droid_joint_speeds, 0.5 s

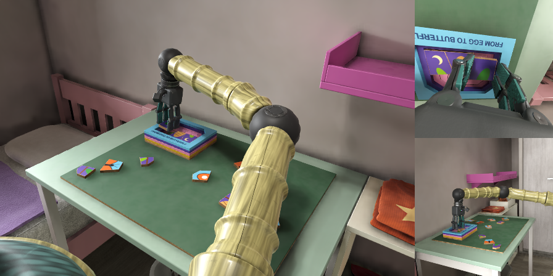R joints 101 25 85 63 -80 -88 -95, 968 -128 85, 8 9 -99, 74 66 12, 50. Torso joints 414. Camera -114 -227 619, 87 -4 -49, -3 -100 2

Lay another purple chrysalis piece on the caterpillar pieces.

[-0.03, 0.02, -0.01, 0.02, 0.01, 0.05, -0.02, 0.58, 0.000]
